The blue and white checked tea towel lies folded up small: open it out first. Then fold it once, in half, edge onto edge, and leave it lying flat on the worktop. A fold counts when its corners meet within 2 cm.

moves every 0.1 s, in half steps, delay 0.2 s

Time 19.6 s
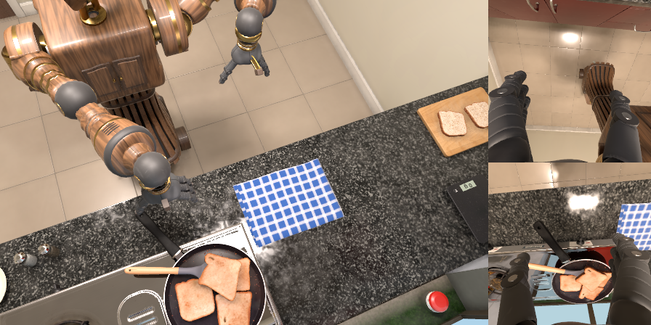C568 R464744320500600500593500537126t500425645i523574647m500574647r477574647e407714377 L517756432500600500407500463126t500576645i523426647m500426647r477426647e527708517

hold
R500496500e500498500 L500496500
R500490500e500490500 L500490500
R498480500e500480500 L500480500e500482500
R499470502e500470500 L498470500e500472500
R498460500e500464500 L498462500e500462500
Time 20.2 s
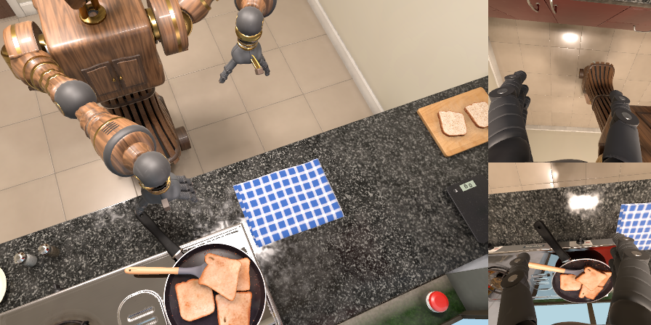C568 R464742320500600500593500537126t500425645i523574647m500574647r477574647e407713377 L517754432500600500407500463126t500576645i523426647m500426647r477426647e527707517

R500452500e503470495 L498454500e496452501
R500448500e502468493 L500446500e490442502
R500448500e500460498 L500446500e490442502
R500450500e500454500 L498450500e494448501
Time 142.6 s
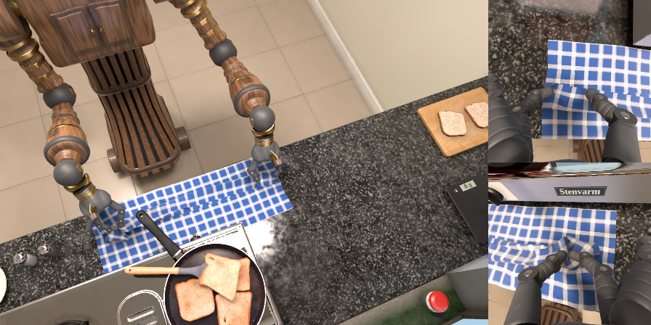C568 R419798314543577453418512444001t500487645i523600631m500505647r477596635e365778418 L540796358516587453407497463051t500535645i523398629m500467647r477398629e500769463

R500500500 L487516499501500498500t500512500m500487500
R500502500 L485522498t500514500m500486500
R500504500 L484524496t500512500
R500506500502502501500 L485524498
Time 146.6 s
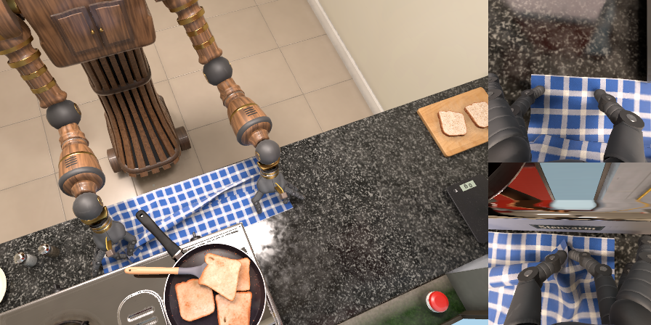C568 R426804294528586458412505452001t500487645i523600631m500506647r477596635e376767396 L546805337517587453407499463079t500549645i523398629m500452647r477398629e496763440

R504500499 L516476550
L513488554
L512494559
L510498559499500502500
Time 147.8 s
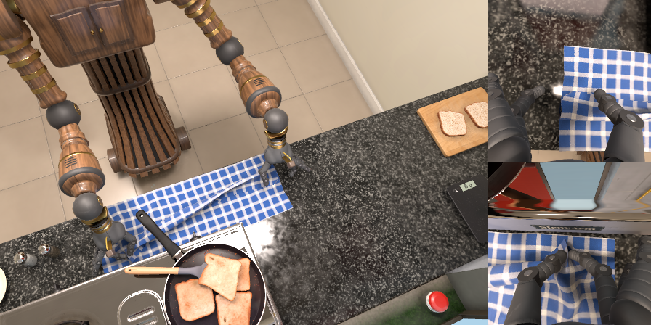C568 R427804293528586458412505452001t500487645i523600631m500506647r477596635e376767395 L551799358517587453407498463079t500549645i523398629m500452647r477398629e506766462

R498500499
L500500498
L500500500
hold
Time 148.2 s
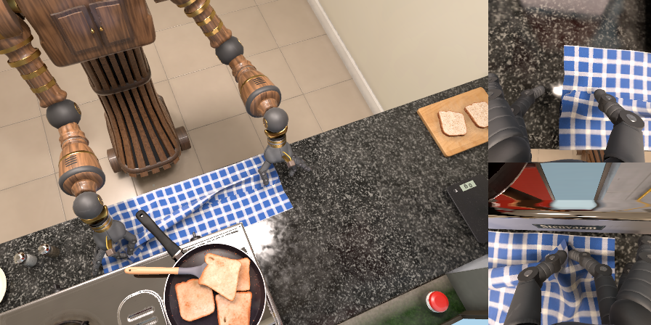C568 R427804294528586458412505452001t500487645i523600631m500506647r477596635e376767395 L551799358516587453407497463079t500549645i523398629m500452647r477398629e505766462

hold
hold
hold
R502500501
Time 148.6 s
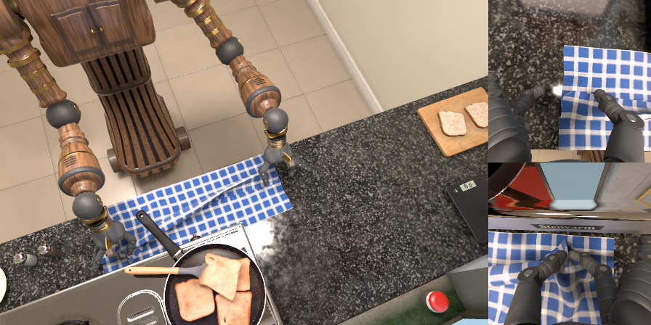C568 R426803293528586458412505452001t500487645i523600631m500506647r477596635e376767395 L551799358516587453407497463079t500549645i523398629m500452647r477398629e505766462

hold
L510502498
R500498500 L530512488
R498498500 L543518483
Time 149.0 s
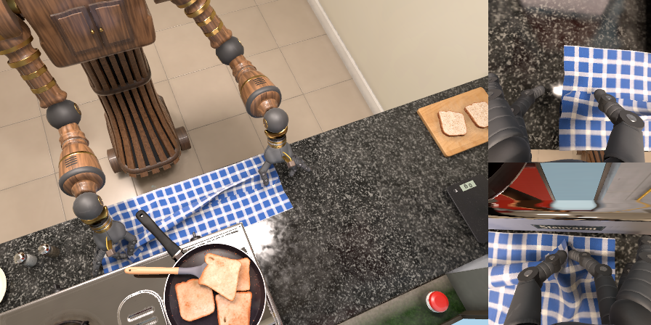C568 R427804293528586458412505452001t500487645i523600631m500506647r477596635e376767395 L551799358516587453407497463079t500549645i523398629m500452647r477398629e506766462

L551520481
R502500500 L553520481
L553520481
L542516486
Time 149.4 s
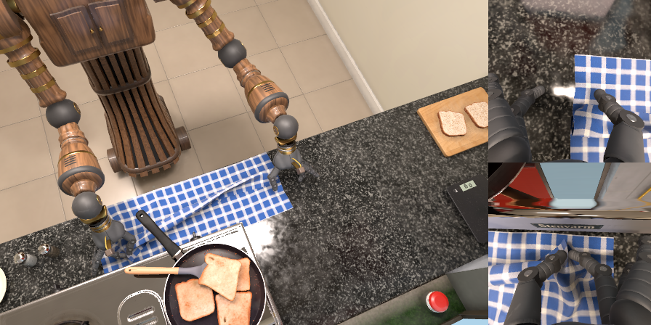C568 R427803294528586458412505452001t500487645i523600631m500506647r477596635e376767395 L562804354516587453407497463079t500549645i523398629m500452647r477398629e509761455

R500498500 L519506493
hold
R499498502
hold
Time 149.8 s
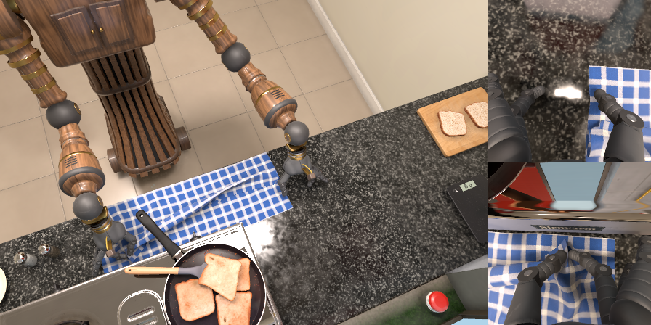C568 R427804293528586458412505452001t500487645i523600631m500506647r477596635e376767395 L568806351516587453407497463079t500549645i523398629m500452647r477398629e510759451

L498498500
R498500499
L499500494
hold
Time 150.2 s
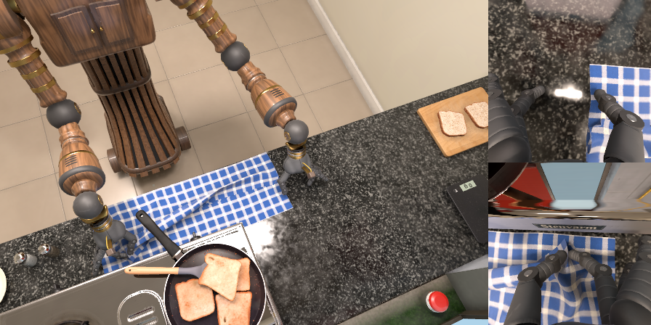C568 R427803294528586458412505452001t500487645i523600631m500506647r477596635e376767395 L568806352516587453407497463079t500549645i523398629m500452647r477398629e510759451

R498498500 L498498500
hold
hold
R502500501 L500500502
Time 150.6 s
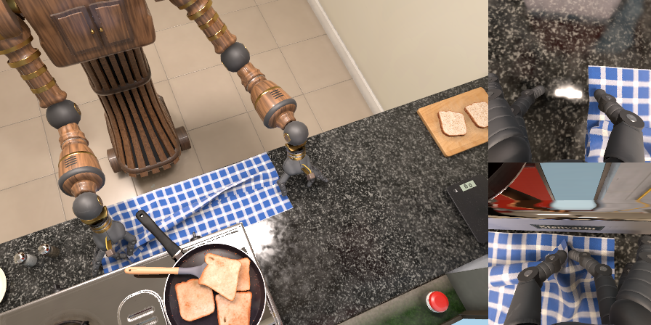C568 R427803293528586458412505452001t500487645i523600631m500506647r477596635e376767395 L567806351516587453407497463079t500549645i523398629m500452647r477398629e510759451

hold
L484492504
L458478506
R502500501 L440474507
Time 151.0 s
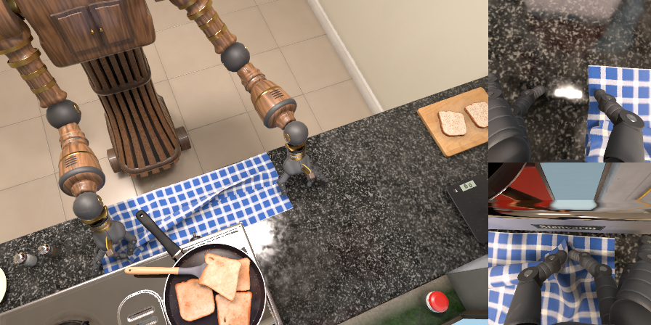C568 R427804293528586458412505452001t500487645i523600631m500506647r477596635e376767395 L566805352516587453407497463079t500549645i523398629m500452647r477398629e510759451

R505500503 L434478506
R505500503 L432488507
R505502503 L434496506
R507502502 L431502505
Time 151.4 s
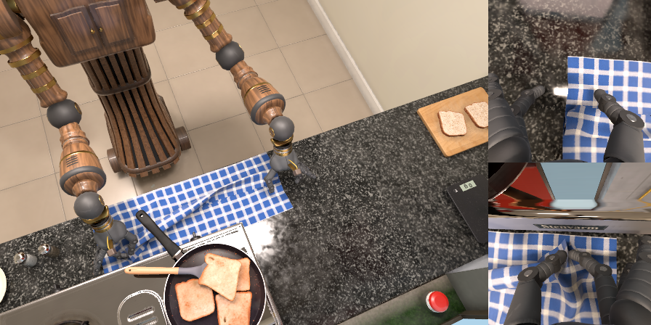C568 R428804294528586458412505452001t500487645i523600631m500506647r477596635e377767396 L552801353517586453407498463079t500549645i523398629m500452647r477398629e504765456

R507502502 L431502505
L436512501
R502500501 L448528498
R502500501 L467532498
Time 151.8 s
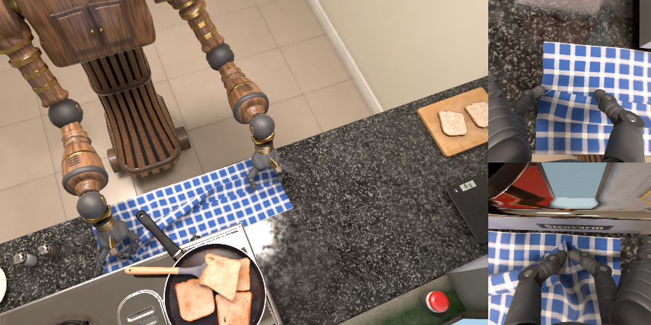C568 R429804294528586458412505452001t500487645i523600631m500506647r477596635e378767396 L537802354517586453407498463079t500549645i523398629m500452647r477398629e495771459

L487522499
L498514500
L500508500
hold
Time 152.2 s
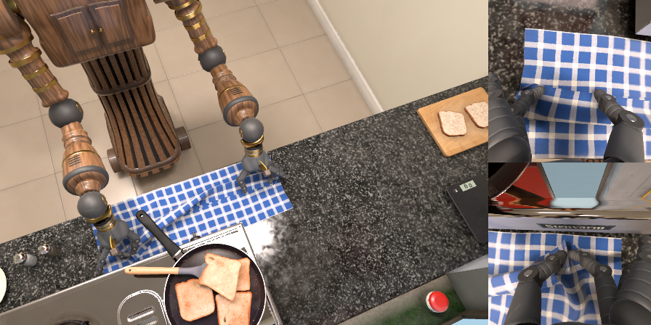C568 R430804294528586458412505452001t500487645i523600631m500506647r477596635e378767396 L533808354517587453407498463079t500549645i523398629m500452647r477398629e490773459

hold
hold
hold
hold
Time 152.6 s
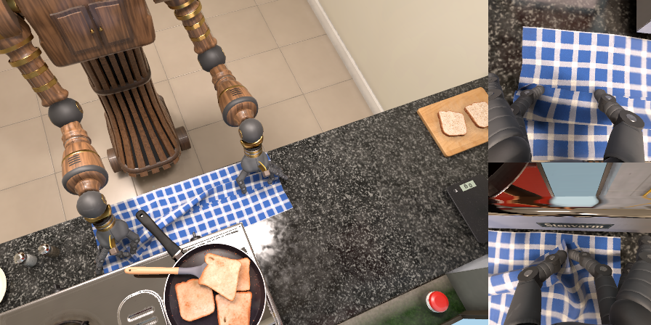C568 R429804295528586458412505452001t500487645i523600631m500506647r477596635e378767396 L532808354517587453407498463080t500549645i523398629m500452647r477398629e490773459

hold
hold
hold
hold
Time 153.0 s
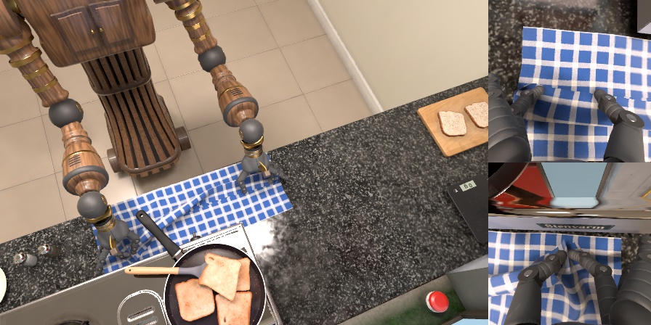C568 R429805294528586458412505452001t500487645i523600631m500506647r477596635e378767396 L533808353516587453407497463080t500549645i523398629m500452647r477398629e490773459

hold
hold
hold
R500498502 L500500502
hold
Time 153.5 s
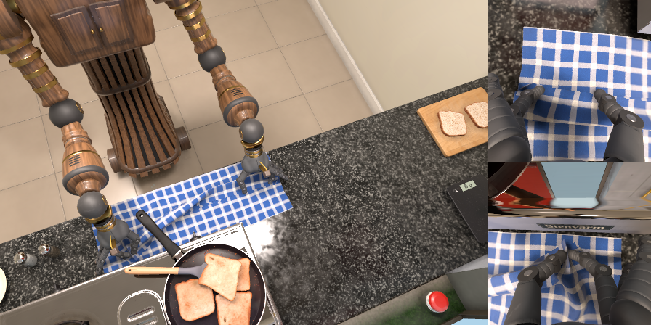C568 R429804294528586458412505452001t500487645i523600631m500506647r477596635e378767396 L533808353517587453407497463080t500549645i523398629m500452647r477398629e490773459

hold
L500500500
hold
R500498500
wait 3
L498500500
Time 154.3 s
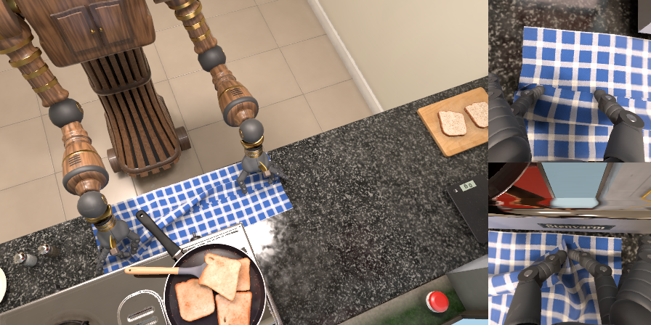C568 R429804295528586458412505452001t500487645i523600631m500506647r477596635e378767396 L533808353517587453407498463080t500549645i523398629m500452647r477398629e490773459

hold
L500500500
L500500498
hold
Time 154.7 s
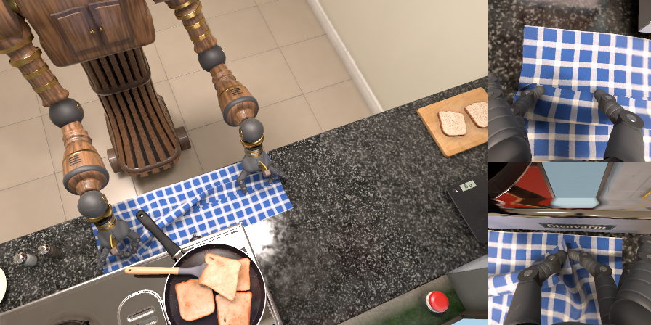C568 R430804295528586458412505452001t500487645i523600631m500506647r477596635e378767396 L533808354517586453407498463079t500549645i523398629m500452647r477398629e490773459

hold
hold
L500500500
L500502500
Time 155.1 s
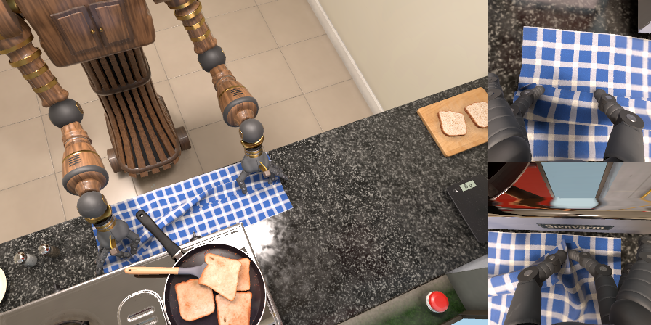C568 R429804294528586458412505452001t500487645i523600631m500506647r477596635e378767396 L533808353517587453407498463080t500549645i523398629m500452647r477398629e490773459

R502500501 L500502502
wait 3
L502500500
L501500498
L502500493
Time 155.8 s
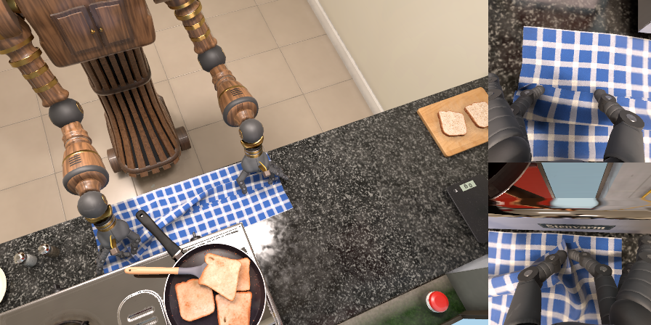C568 R429804295528586458412505452001t500487645i523600631m500506647r477596635e378767396 L533808353517586453407498463080t500549645i523398629m500452647r477398629e490773459

L503498489
L505500486
L506500484
R498498500 L506498484
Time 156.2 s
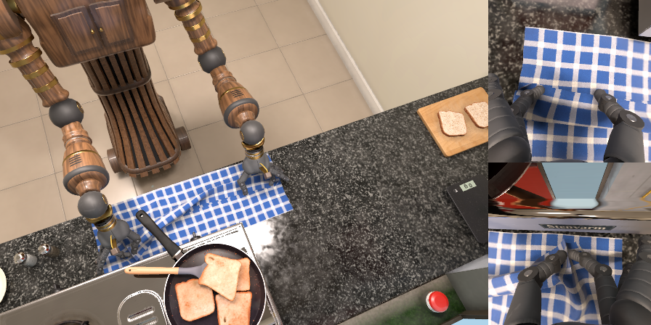C568 R430804294528586458412505452001t500487645i523600631m500506647r477596635e378767396 L534808352517587453407498463080t500549645i523398629m500452647r477398629e490772457

R500498500 L506498482
R504500499 L508500482
L509500485
hold
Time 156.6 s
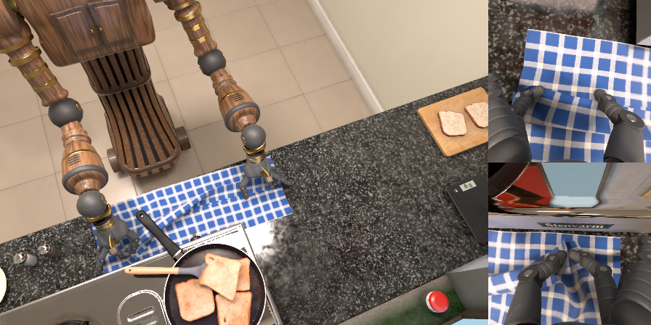C568 R429804295528586458412505452001t500487645i523600631m500506647r477596635e378767396 L535808347516587453407497463080t500549645i523398629m500452647r477398629e491771452

hold
hold
R498498500 L500500500
L500500498
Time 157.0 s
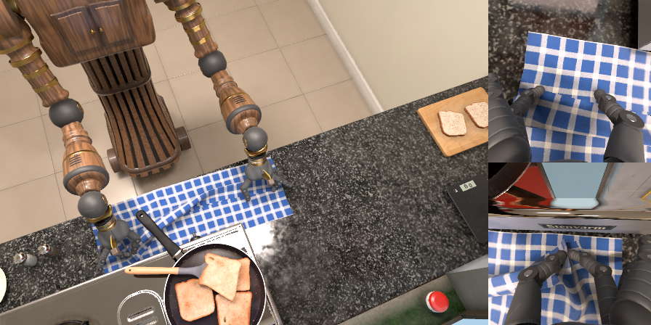C568 R430804295528586458412505452001t500487645i523600631m500506647r477596635e378767396 L536808347517587453407497463080t500549645i523398629m500452647r477398629e491770451

hold
hold
L499494502t500496500m500504500
L498486500t500488500m500512500
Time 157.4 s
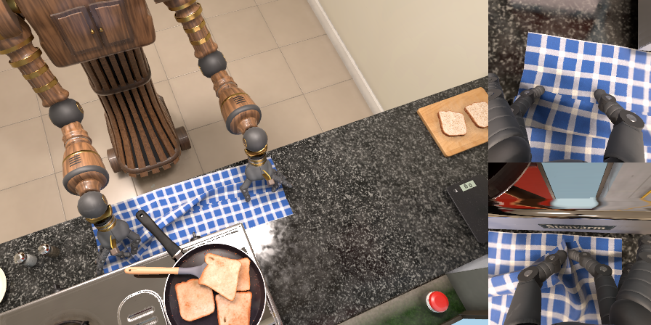C568 R430804294528586458412505452001t500487645i523600631m500506647r477596635e378767396 L536808346517587453407497463080t500549645i523398629m500452647r477398629e491770451

L500476500
L502468501500502500500m500512500
L510474506502514500500t500491500m500512500
L519484510502524501500t500489500m500512500
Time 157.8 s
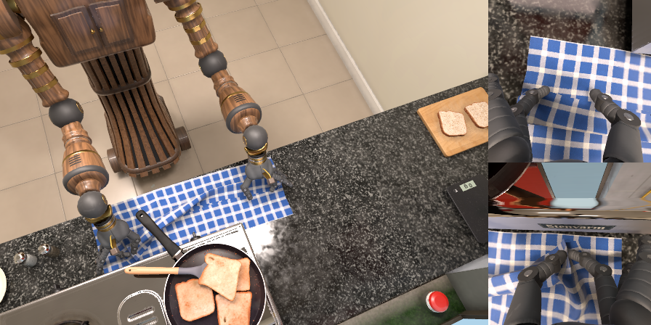C568 R429804295528586458412505452001t500487645i523600631m500506647r477596635e378767396 L536803347516586453407498463059t500540645i523398629m500463647r477398629e492770451

L526490512503530503500t500488500m500512500
R500498502 L528488514502534501500t500488500m500506500
L528490512504536501500t500494500m500505500
L525494510504536501500t500494500m500503500
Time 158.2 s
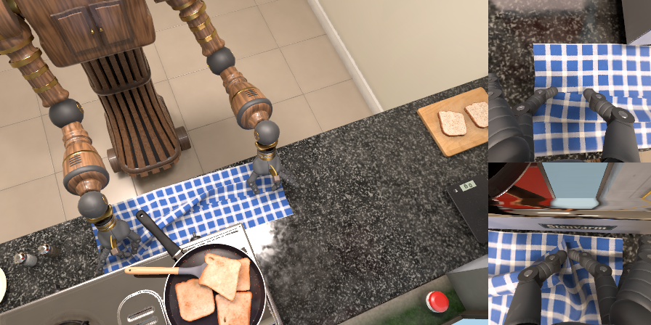C568 R430804295528586458412505452001t500487645i523600631m500506647r477596635e378767396 L540801349507588452402497481038t500530645i523398629m500475647r477398629e498767453

R498500499 L525496508504536501500t500496499i500501501m500508498r500501501
L525500510505534503500t500497500i500500499m500502500r500500499
L526500512505532503500
L526502512504532501500i500499499r500499499
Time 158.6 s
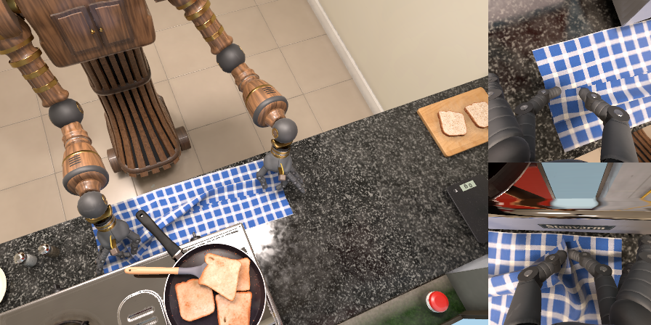C568 R429804294528586458412505452001t500487645i523600631m500506647r477596635e378767396 L546800351492589456401496511025t500523645i523398630m500481646r477398630e508760451

L523504511502530500500
R500500500 L519506510502524501500
L512502507502514501500
hold
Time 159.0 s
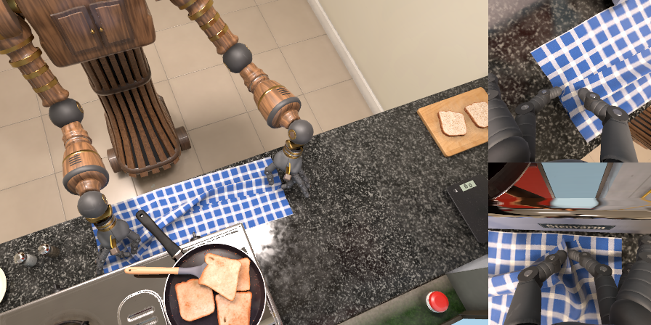C568 R429804295528586458412505452001t500487645i523600631m500506647r477596635e378767396 L551801353482590460405495531025t500523645i523397628m500480647r477397628e512756447

hold
hold
hold
L498498500
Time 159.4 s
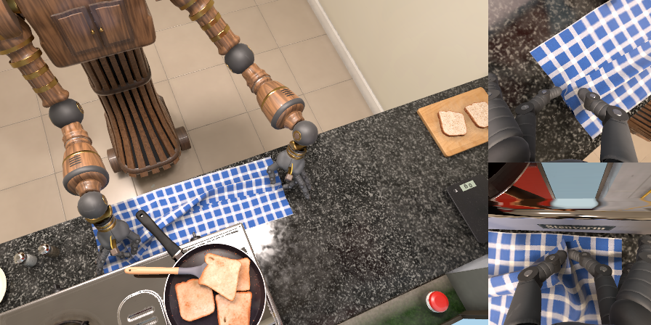C568 R429804294528586458412505452001t500487645i523600631m500506647r477596635e378767396 L552801354480590462407494535025t500523645i523397629m500480647r477397629e513754446

R502500500 L502500500
R502500500
L502500501
hold
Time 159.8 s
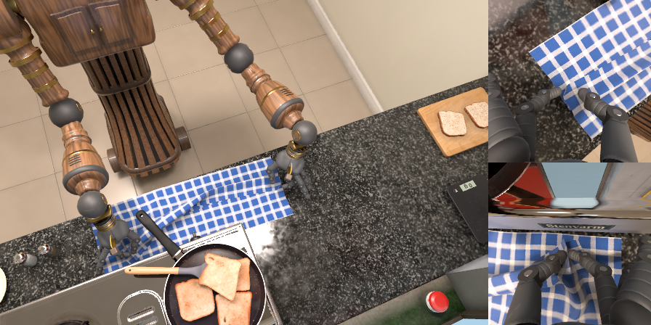C568 R429804295528586458412505452001t500487645i523600631m500506647r477596635e378767396 L551801354480590462406494535025t500523645i523397629m500480647r477397629e513754446

Lt500497500m500503500
L502506500t500494500m500505500
L506514499501500504500m500505500
R498500499 L504518499t500497499m500504499r500501501
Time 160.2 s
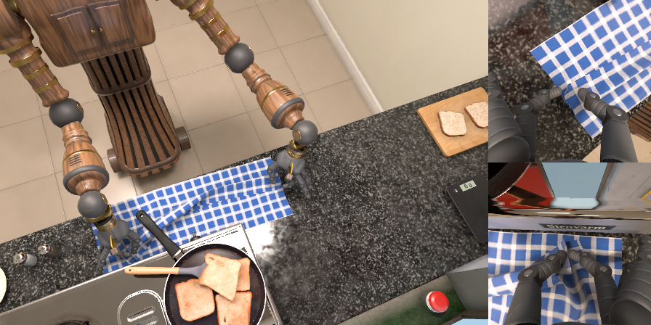C568 R430804295528586458412505452001t500487645i523600631m500506647r477596635e378767396 L552801354481590462406494535023t500522645i523397629m500481647r477397629e513754446

L502516500t500493497i500504503m500511496r500504503
L500514500t500498499i500500501m500503499r500500501
L499512502500500500500t500494498i500503503m500507497r500503502
R500498502 L499512502t500492497i500505504m500510496r500505504
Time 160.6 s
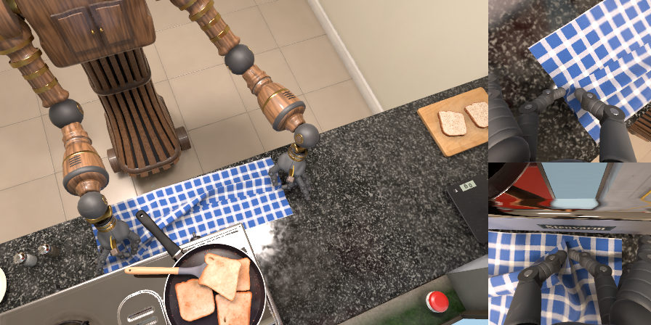C568 R430805294528586458412505452001t500487645i523600631m500506647r477596635e378767396 L553805354479590462406492534010t500516644i523399630m500488645r477399631e513753444

R500500500 L500510498t500501501i500499499m500496502r500498499
R500500498 L499506496
R498500499 L497502497
L498500500
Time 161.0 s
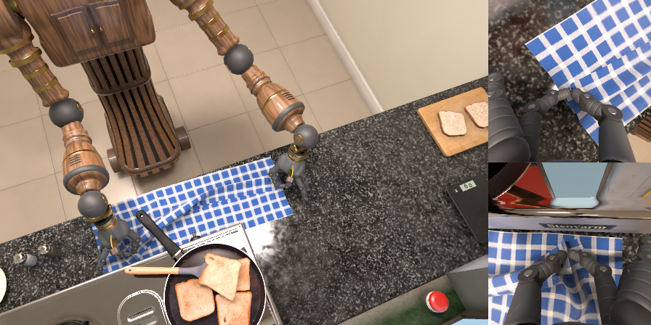C568 R430804295528586458412505452001t500487645i523600631m500506647r477596635e378767396 L553808354479590463407492535002t500512643i523401632m500492644r477400631e513753444

Lt500502501
Lr500499499
hold
Lt500498500m500502500
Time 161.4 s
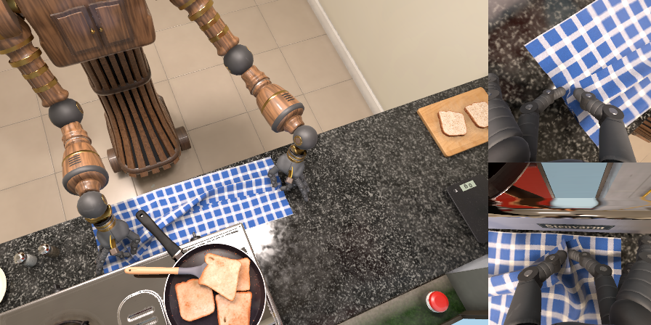C568 R429804294528586458412505452001t500487645i523600631m500506647r477596635e378767396 L552808354479590463407492535012t500516645i523398629m500486647r477398630e513754444

Lt500495500m500505500
hold
L499498504t500495500m500505500
L501500504500500500500t500495500m500505500
